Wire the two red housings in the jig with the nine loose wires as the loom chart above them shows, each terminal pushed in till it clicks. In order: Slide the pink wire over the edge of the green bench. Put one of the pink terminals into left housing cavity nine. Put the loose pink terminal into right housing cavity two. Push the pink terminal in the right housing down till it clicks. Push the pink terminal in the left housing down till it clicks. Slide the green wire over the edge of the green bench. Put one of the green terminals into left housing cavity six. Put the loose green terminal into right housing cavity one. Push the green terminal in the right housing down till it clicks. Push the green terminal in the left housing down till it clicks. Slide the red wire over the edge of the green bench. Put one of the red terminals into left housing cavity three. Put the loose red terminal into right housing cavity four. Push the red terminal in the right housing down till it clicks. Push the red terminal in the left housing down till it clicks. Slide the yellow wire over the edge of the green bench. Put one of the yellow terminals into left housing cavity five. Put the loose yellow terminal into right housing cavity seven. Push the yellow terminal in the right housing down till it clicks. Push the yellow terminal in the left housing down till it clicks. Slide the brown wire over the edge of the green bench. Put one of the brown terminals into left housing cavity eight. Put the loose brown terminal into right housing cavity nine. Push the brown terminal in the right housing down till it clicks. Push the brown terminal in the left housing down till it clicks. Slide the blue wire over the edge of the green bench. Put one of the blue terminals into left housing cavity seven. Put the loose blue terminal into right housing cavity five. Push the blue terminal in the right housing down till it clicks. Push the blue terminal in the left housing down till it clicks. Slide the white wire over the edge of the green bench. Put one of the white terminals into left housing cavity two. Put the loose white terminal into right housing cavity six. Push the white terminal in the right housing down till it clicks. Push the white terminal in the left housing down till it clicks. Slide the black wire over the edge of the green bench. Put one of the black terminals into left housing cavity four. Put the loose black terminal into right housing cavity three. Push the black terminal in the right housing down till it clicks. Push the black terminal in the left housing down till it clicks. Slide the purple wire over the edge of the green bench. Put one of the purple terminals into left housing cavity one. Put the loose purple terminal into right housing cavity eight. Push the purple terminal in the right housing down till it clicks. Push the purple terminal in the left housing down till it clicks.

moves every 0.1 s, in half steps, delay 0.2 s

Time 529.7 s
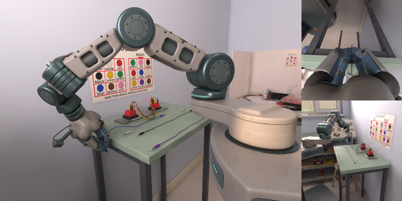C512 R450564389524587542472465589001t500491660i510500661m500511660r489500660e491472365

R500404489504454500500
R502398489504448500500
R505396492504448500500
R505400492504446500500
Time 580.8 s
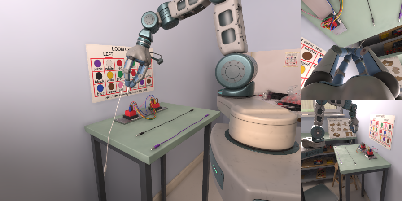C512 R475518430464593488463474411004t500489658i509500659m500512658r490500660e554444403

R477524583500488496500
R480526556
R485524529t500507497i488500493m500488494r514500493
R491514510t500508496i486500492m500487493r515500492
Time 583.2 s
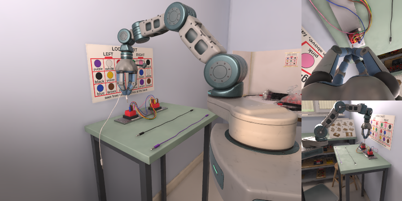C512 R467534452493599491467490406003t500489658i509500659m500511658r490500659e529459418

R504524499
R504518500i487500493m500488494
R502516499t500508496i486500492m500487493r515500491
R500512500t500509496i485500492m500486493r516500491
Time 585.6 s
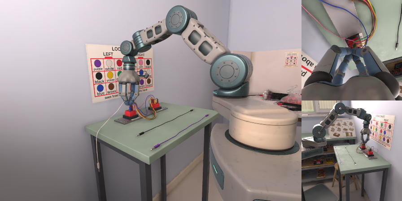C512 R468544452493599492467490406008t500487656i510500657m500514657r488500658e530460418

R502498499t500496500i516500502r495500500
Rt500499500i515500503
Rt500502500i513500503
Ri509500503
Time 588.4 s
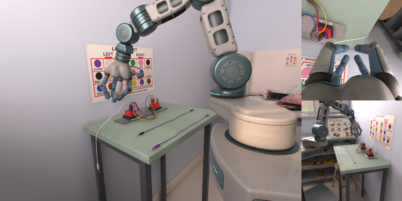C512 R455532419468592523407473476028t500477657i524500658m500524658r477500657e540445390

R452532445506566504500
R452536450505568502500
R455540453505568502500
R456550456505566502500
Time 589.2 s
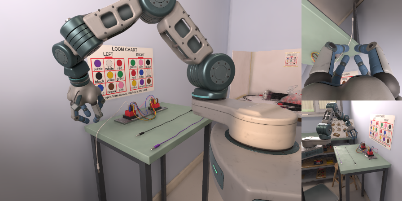C512 R437549399501588548430467563028t500477657i524500658m500524658r477500657e493464367

R484594497504546500500
R487596500504542500500
R487590500504538500500e445590490
R490568502502528499500
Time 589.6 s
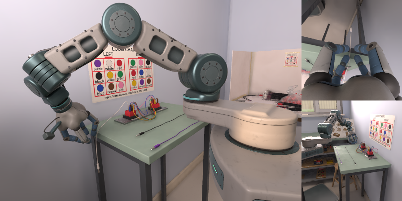C512 R433569396521586547459464584028t500477657i524500658m500524658r477500657e475483362

R494544502500518500500
R498520501501508502500
R500506500
hold
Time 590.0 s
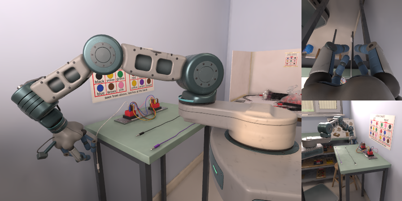C512 R432583396530585543476463590028t500477657i524500658m500524658r477500657e468494361

R498500501500500500500
hold
hold
R503512501
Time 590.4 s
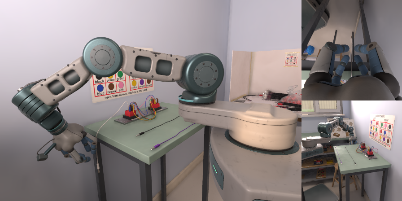C512 R432583396530585543476463590028t500477657i524500658m500524658r477500657e468494361

R504528505502500499500
R503542508503498497500
R503550509
R507550512502500499500
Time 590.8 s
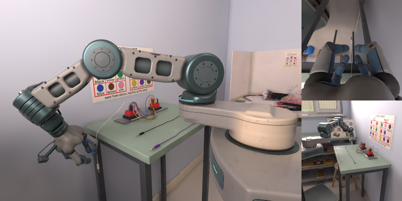C512 R432587397531584544476462589028t500477657i524500658m500524658r477500657e467498361

R511542517502500499500
R515530518
R516516520t500505500i495500500m500494500r505500500
R514508516
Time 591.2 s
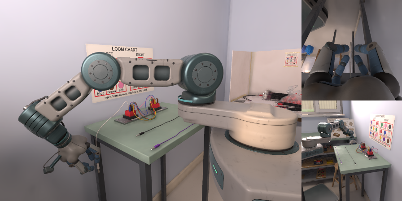C512 R434597400532583546475461589028t500477657i524500658m500524658r477500657e467503363

R510504509t500505500i495500500m500494500r505500500
R504502505t500505500i495500500m500494500r505500500
Rt500505500i495500500m500494500r505500500
Rt500505500i495500500m500494500r505500500
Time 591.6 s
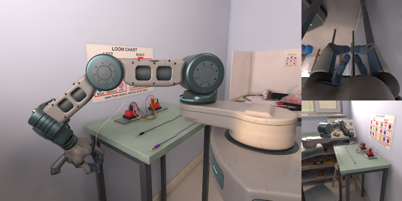C512 R437599403532583546475461589017t500482658i519500658m500518658r481500657e468503365

Rt500505500i495500500m500494500r505500500
Rt500505500i495500500m500494500r505500500
Rt500505500i494500500m500494499r505500500
R499496498t500506500i494500500m500492499r506500500
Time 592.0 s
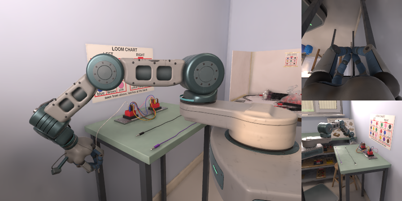C512 R437599403532583546475461589005t500488658i513500658m500512659r487500658e468503365

R493486492t500502499i493500499m500491498r507500499
R488472485i491500498m500490498r509500498
R489444483500496500500i490500498r510500498
R492418484500490500500t500504498i493500497m500492496r507500497e515446488
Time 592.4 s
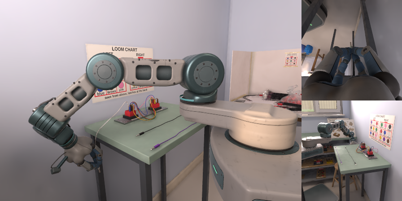C512 R436597402531583546475461589003t500489659i512500660m500511661r487500660e468501364

R500396487500484500500t500512494i482500489m500480488r519500489
R505386492498482501500t500519489i471500480m500469479r529500480
R508380493498480501500t500520489i469500479m500466477r532500478
R513380495498478501500t500513493i476500485m500472483r527500484
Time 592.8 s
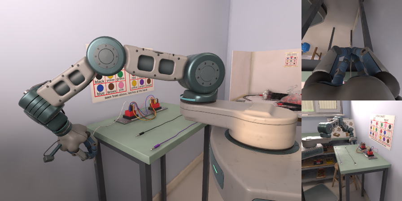C512 R434578399527584548467461586000t500492657i508500659m500510661r489500660e474485363

R523384500497474499500t500509495i482500489m500478487r520500488
R540388509497468499500t500505498i488500494m500484492r514500493
R563398521497460499500i489500494m500485492
R585410533497452499500e640416551
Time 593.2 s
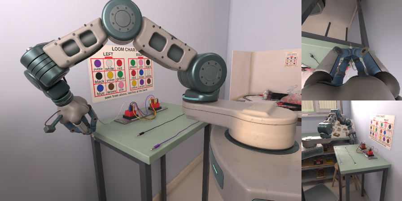C512 R438552399516585550452463579000t500494657i508500659m500510661r489500660e488465365

R598426540497446497500
R604438545497444497500
R604442545497444497500
R602442545497444497500
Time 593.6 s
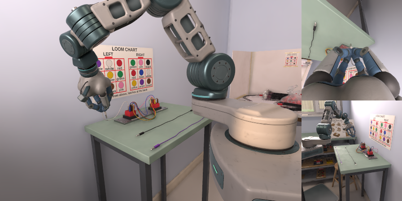C512 R456534406498586551426464557000t500493657i509500659m500510661r488500661e522447377

R602444545497444497500
R602444545495444498500
R599446549494444496500
R596448558496442495500
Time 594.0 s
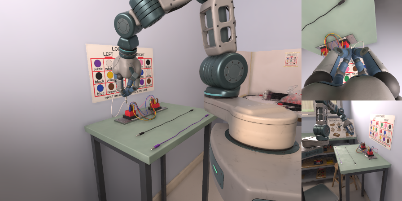C512 R478522415478587544408466521000t500493657i509500659m500510661r488500661e561440388

R591456569496442495500
R585462580494444496500
R573470594496446495500
R560482606496448495500
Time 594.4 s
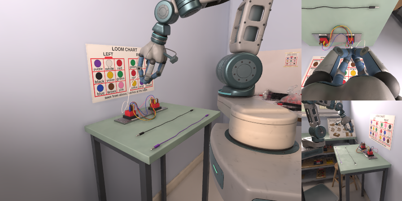C512 R498512428464589529407469482000t500493657i509500659m500510661r488500661e588442382

R544498614495454493500
R531510619497460492500
R518520619498464494500
R510526618498468494500e455538627
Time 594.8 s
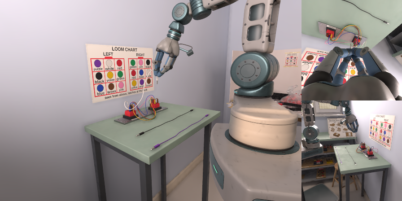C512 R511509453462592511420472447000t500493657i509500659m500510661r488500661e579441392

R503528618498468494500
R497530614500470494500
R483536587500478496500
R468538557501488497500
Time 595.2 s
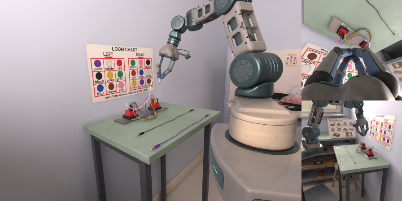C512 R513515479465594500433475430000t500493657i509500659m500510661r488500661e569452421

R465528528
R470520511
R482510502
hold
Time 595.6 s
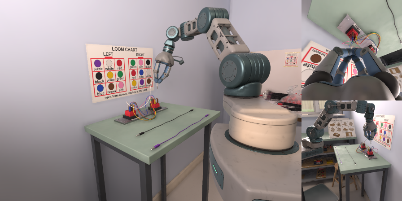C512 R508522487466594498437476426000t500493657i509500659m500510661r488500661e562459430

hold
R499498498
hold
hold
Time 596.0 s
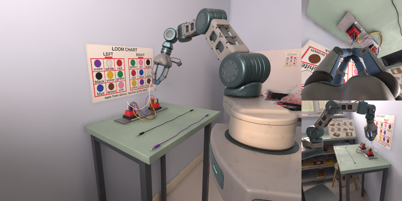C512 R506523487466594499437476426000t500493657i509500659m500510661r488500661e562458430

hold
hold
hold
hold
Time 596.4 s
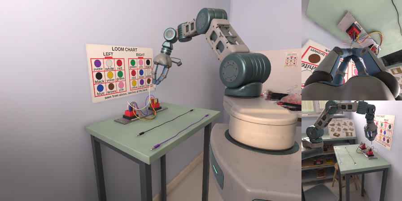C512 R506523487466594499437476426000t500493657i509500659m500510661r488500661e562458430

hold
hold
hold
hold
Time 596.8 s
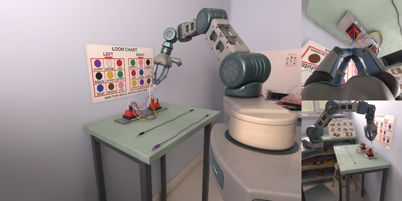C512 R506523487466594499437476426000t500493657i509500659m500510661r488500661e562458430

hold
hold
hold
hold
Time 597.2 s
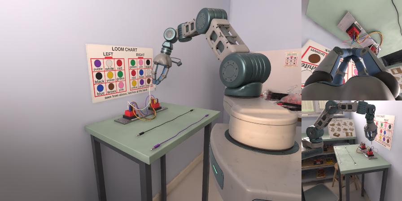C512 R506523487466594499437476426000t500493657i509500659m500510661r488500661e562458430

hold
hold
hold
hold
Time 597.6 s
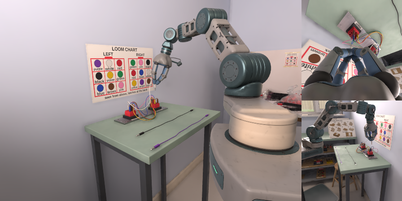C512 R506523487466594499437476426000t500493657i509500659m500510661r488500661e562458430

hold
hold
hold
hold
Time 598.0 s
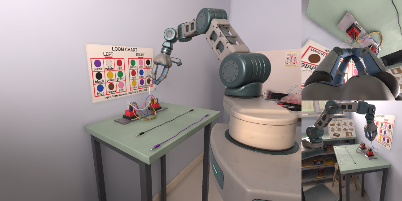C512 R506523487466594499437476426000t500493657i509500659m500510661r488500661e562458430

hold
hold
Re503512509
Re508522516
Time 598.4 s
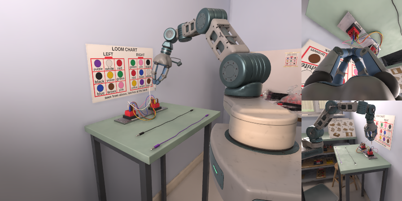C512 R506523487466594499437476426000t500493657i509500659m500510661r488500661e562458430

Re511530519
R500500500e510538528
R504510505494504500500
R502520506485508501500
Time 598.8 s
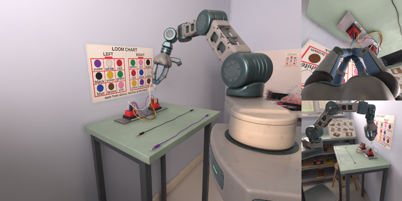C512 R506523487466594499437476426000t500493657i509500659m500510661r488500661e564464433

R500526506482510502500
R505526509482512502500
R507526506484512502500e463522527
R501534502487508500500e471510509
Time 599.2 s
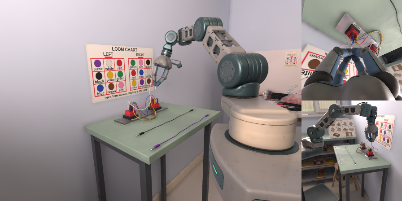C512 R507527488464593491433468433000t500493657i509500659m500510661r488500661e558466439

R500542500e485484488
R504544500e494474477
R504538499e495478481
R499530498e495484487
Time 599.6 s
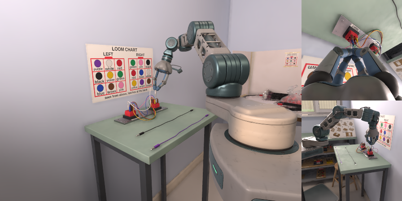C512 R507535488463592486430463439000t500493657i509500659m500511661r488500661e554465439

R499522498
R502518499
R500516500
R500510500
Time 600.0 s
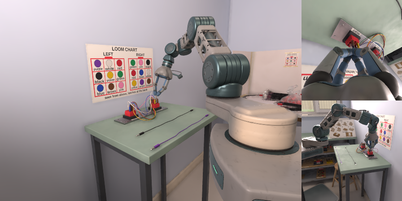C512 R507541488463592486430463439000t500493657i509500659m500511661r488500661e554463437

hold
R500500500
hold
hold
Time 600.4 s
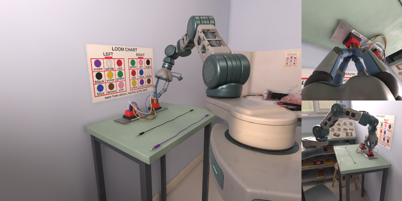C512 R507543488463592486430463439000t500493657i509500659m500511661r488500661e553463437

hold
R499504498
R498508494
R498512494
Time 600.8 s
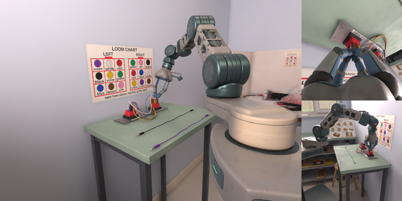C512 R507543488463592487430463439000t500493657i509500659m500511661r488500661e553463436

R499512496
R497510497t500500499i495500496m500491494r508500494
Rt500491499i507500498m500503496r497500496
R497506499t500485500i515500499m500511496r490500497
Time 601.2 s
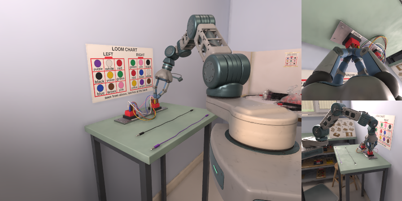C512 R507544487463592487430463439000t500493658i508500658m500511661r488500660e553462436

R497502499t500486500i516500500m500512497r489500498
R499498498i518500502m500513498
Ri518500504m500512500
Ri509500502
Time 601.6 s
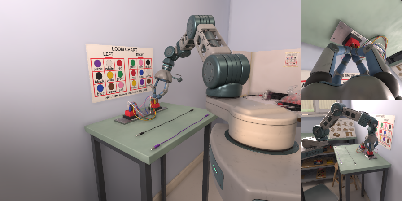C512 R506545487463592487430463439021t500478657i514500654m500518656r479500657e553462436

Ri500500501m500504501
Ri496500500m500498501
Rm500496501
hold
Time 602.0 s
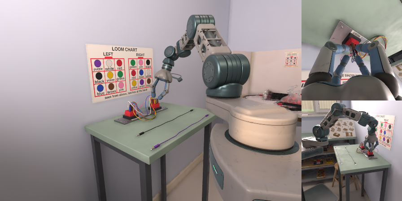C512 R506544487464592487430463439032t500477657i526500657m500527657r476500657e553462436

hold
hold
R500490500t500493500i506500500m500506500r494500500
R500482500499502498500t500492500i508500500m500508500r492500500
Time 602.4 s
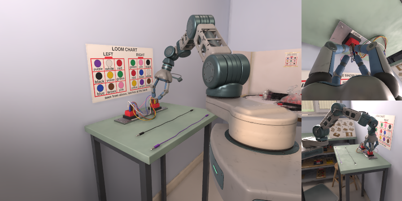C512 R506544487464592487430463439028t500477657i524500657m500524658r476500657e553462436

R495478498499506496500m500507500
R485478495496514495500
R476486492492526490500
R471496490490532485500
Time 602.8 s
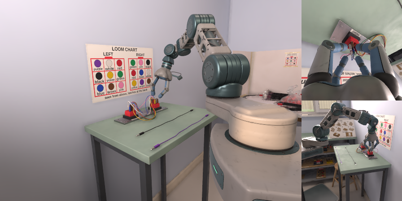C512 R505540486465593487426464443043t500469657i531500657m500531658r469500657e552461435

R473500491491528486500
R480500492495520491500
R488502496498510494500
R490504495
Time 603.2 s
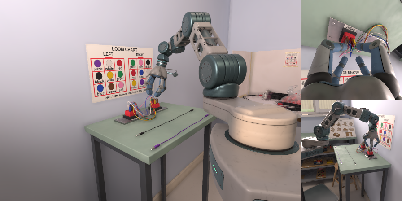C512 R500540485471595488414468460044t500469657i531500657m500531658r468500657e546460432

R492506496500500500500
R495508498
R497510499
R497514499
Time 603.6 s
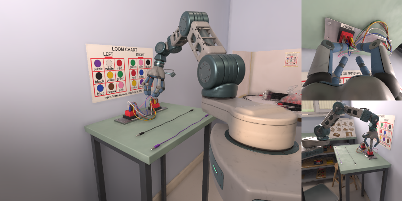C512 R498541484471595488412469463044t500469657i531500657m500531658r468500657e545460432

R502520499t500499501
R504526499
R503532497t500495502
R502538495t500491504
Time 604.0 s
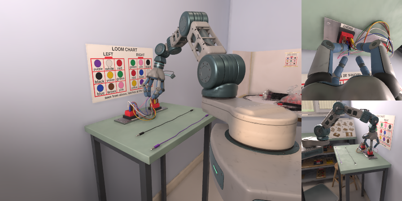C512 R499543484472595489412469463039t500474655i531500657m500531658r468500657e544460432

R499536492t500488505
R498532488t500483508
R495530493t500479509
R494530500t500476510
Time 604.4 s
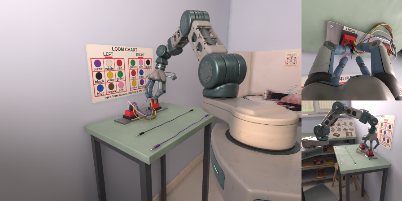C512 R500545485472595490412470463032t500481651i531500657m500531658r468500657e545459431

Rt500474510
Rt500471510
Rt500468510
Rt500466510
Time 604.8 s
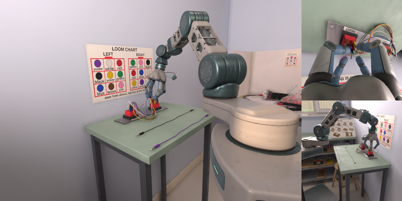C512 R500545485473596490412471462032t500480652i532500657m500531658r468500657e545460432

R494532500t500464510
Rt500464510
R496528501t500464509
R499514503t500463509
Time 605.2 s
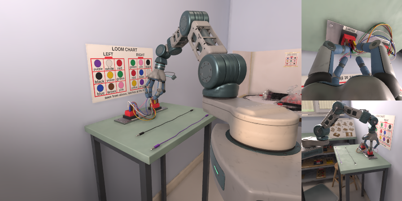C512 R500544484473596490412471462035t500478653i532500657m500531658r468500657e544460432

R499494503t500463508
R501470504496504501500
R500454496500512500500t500472503
R481446477504526494500t500504499
